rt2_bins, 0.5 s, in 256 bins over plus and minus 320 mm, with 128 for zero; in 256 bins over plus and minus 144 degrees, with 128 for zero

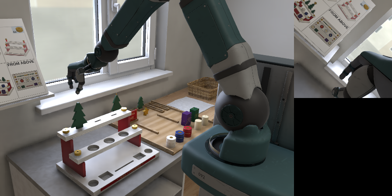R 102 -621 1125, 1 -30 -96, 4 -95 30, 13, tips 15 27 124, 15 67 126, 6 43 74. Base. Camera 600 202 1439, -69 -63 -35, -68 73 3

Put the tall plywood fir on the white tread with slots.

0 128 128 128 128 128 128 222 128 128 128 128 128 128 128 128 128 118 128 128
